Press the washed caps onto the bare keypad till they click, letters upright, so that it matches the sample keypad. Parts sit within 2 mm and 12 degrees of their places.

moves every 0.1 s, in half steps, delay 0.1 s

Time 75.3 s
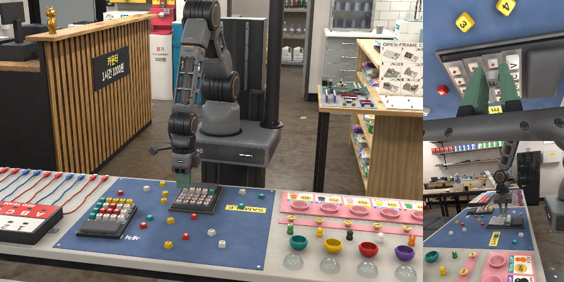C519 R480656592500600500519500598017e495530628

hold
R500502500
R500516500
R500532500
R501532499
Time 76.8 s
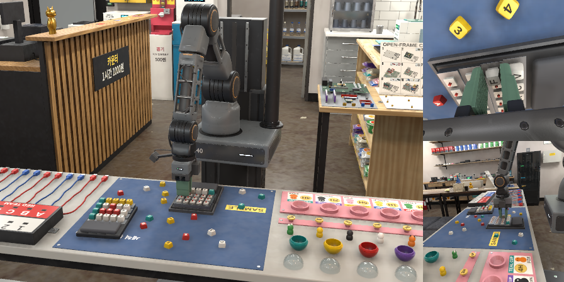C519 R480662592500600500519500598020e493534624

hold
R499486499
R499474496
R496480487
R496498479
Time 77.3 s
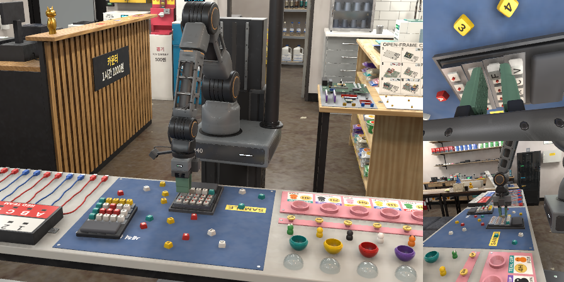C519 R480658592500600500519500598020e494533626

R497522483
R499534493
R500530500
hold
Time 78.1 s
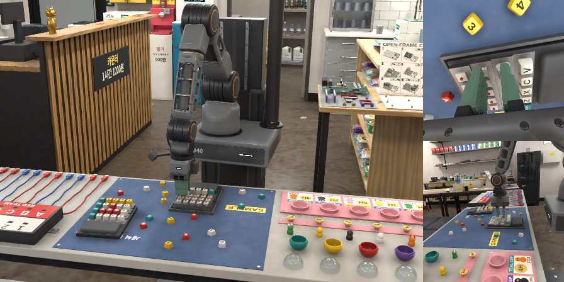C519 R479659589500600501519499598020e493534624

R438480517497474500500
R408498524500464500500
R395500528500458500500
R390500531499454501500
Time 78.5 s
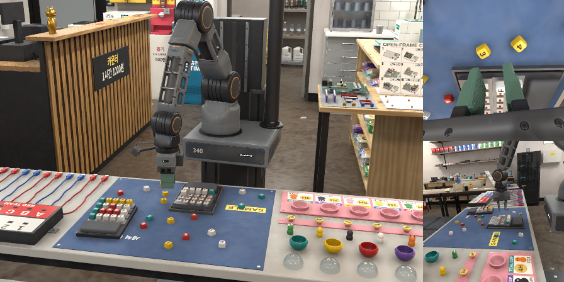C519 R465655593500600500499500600026e488532629

R387500531500454503500
R387500531501454501500
R391500529501454501500
R407514525501460501500
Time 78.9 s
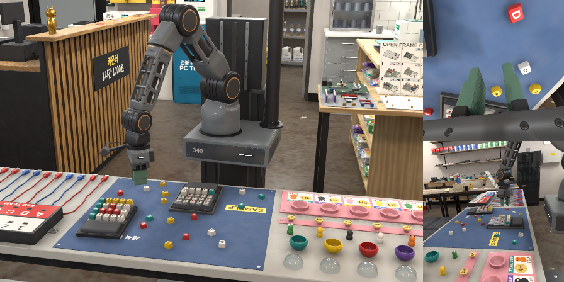C519 R442655599501600500467500594026e477535633

R426526520501468501500
R458520511500482500500
hold
R499500499
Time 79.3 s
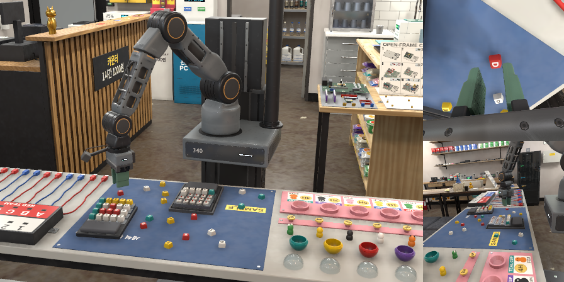C519 R430659603501600500450500586026e468540634

hold
R499504499
R490524499500504500500
R483546497500508500500
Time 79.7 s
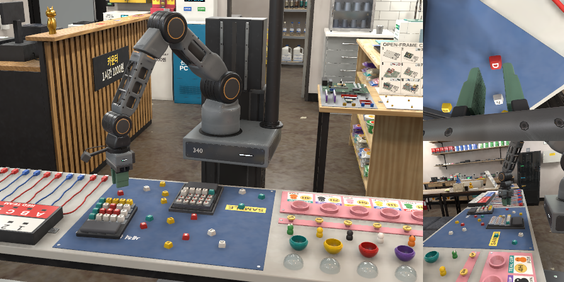C519 R430659603500600500450500586026e467540634

R486546497500508500500
R496528499
R500516500
R500512500500500500488
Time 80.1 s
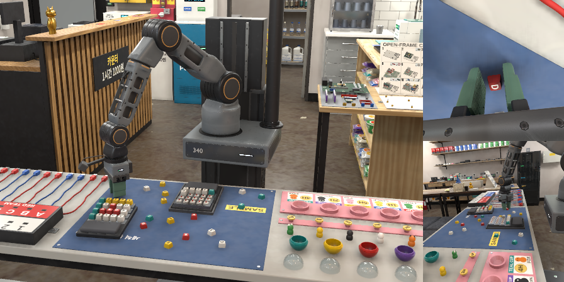C519 R427667602500600500453500588026e463546631

hold
R500506500
hold
hold
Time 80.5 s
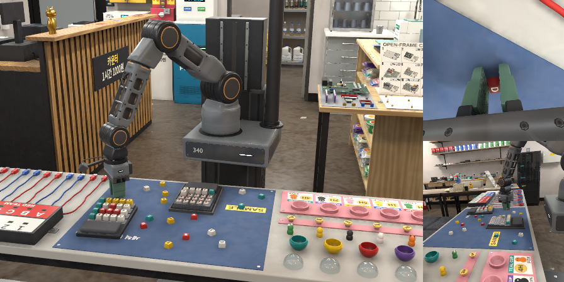C519 R427668602500600500453500588017e463547631

hold
R500500500500500500496
R500470500
R504436499500494500500
R527430496500470500500
R552450490500440500500
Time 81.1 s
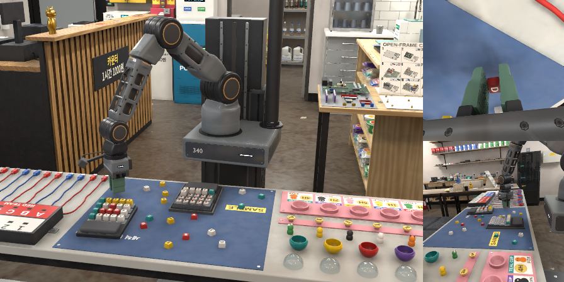C519 R427662602500600500452500588017e465543633

R575476485500414500500
R586492485500400500500
R592500485500394500500
R593500483500392500500
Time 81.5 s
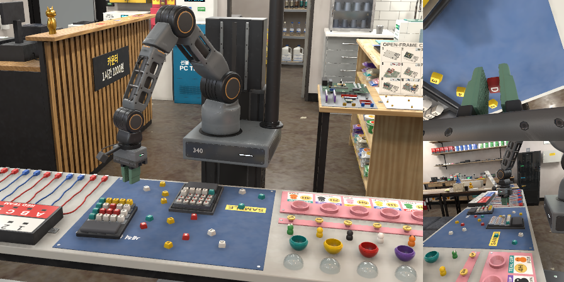C519 R441655599500600500413500550017e475535634

R592500482500390500500
R591500483501392499500
R592500485501392499500
R592500485500392500500
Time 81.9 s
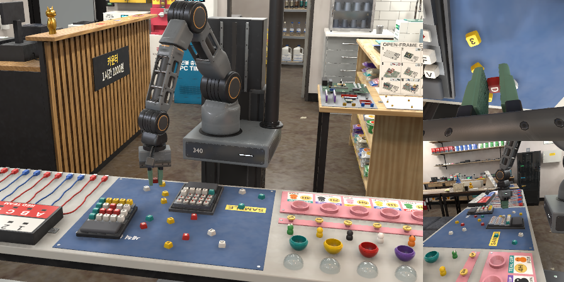C519 R460655596500600500404500474017e484532631

R591500483500392500500
R588502483500394500500
R576502486501410499500
R559502489501430499500
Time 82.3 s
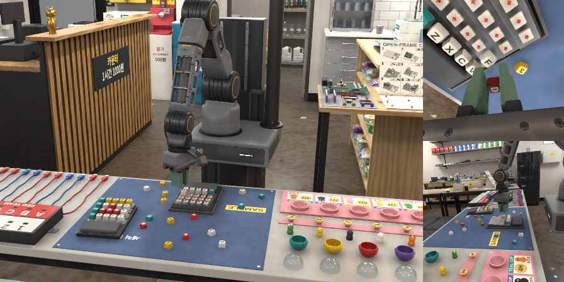C519 R479655592499600500450500414017e494530629

R534502494499460499500
hold
hold
R499500499500500500500
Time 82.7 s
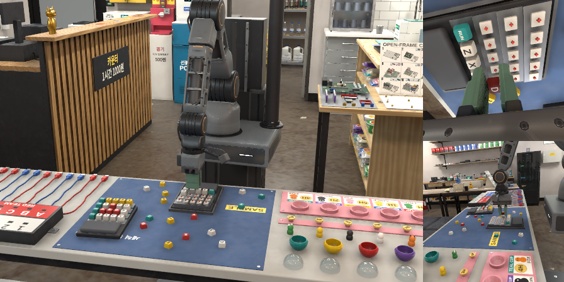C519 R488656591500600500481500402017e499530628

R499500499
R499502499
R497518500
R497532500
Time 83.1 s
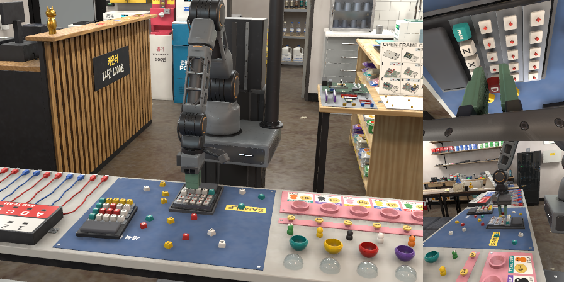C519 R487656591500600500481500402017e498530627

R497532500
R500520500
hold
R500502500
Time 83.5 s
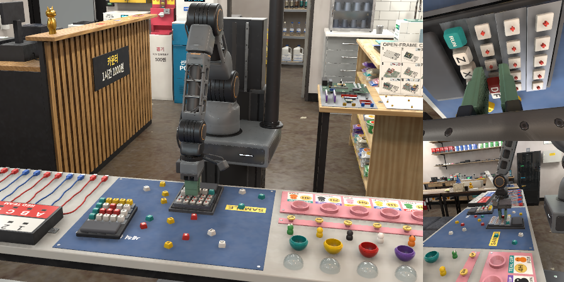C519 R487661591500600500481500402017e497534623

hold
hold
R500500500500500500510
R500500500500500500503
hold
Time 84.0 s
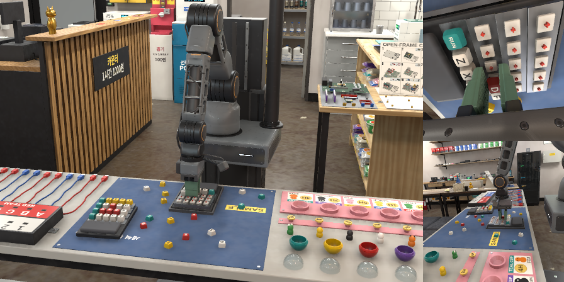C519 R487662591500600500481500402018e497534623

hold
hold
hold
hold
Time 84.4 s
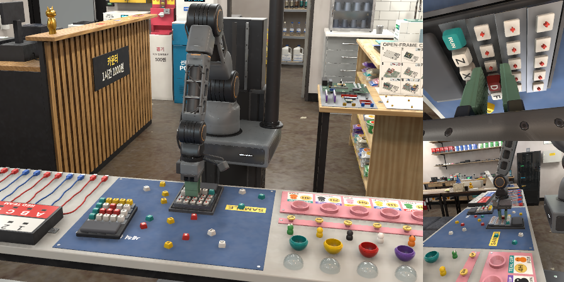C519 R487662591500600500481500402020e497534623

hold
hold
R500486500
R500474497
R499480487
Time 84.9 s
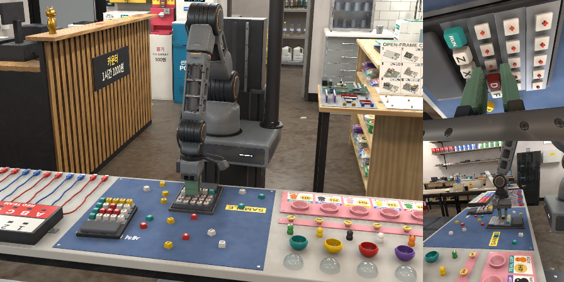C519 R487660591500600500481500402020e497533623

R496498479
R496522482
R499534493
R500530500
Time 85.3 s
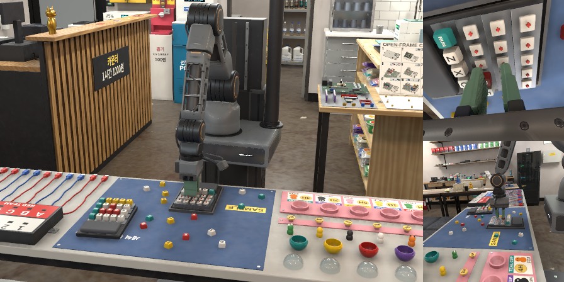C519 R486660588500600500481500402021e497534623

hold
hold
R500496500499500499500
R500470494499500499505
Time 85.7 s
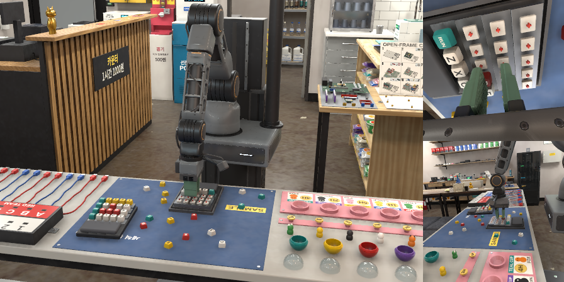C519 R486660588499600501481501402020e497534622

R500466466
R500480435497498500500
R497498404499496499500
R497500390500494500500
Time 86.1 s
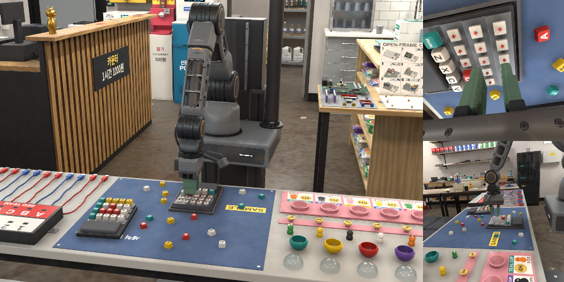C519 R486655578500600500481500402026e498533623

R497500384
R497500381500496500500
R497500381499496499500
R497502387497496500500
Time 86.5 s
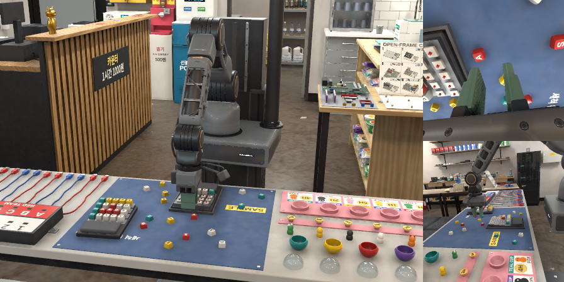C519 R485655554500600501485501401026e498543613

R499514402497496500500
R497526424
R499522456
R499508484500500500500
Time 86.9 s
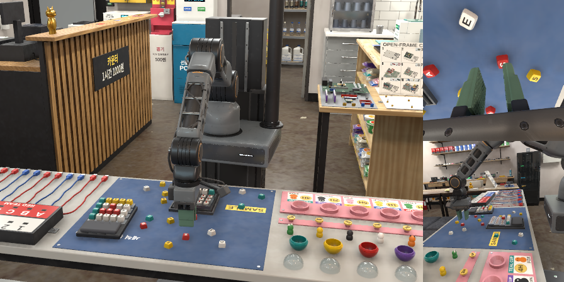C519 R485659536500600500487500401026e498557603

hold
hold
R504526496
R510548490
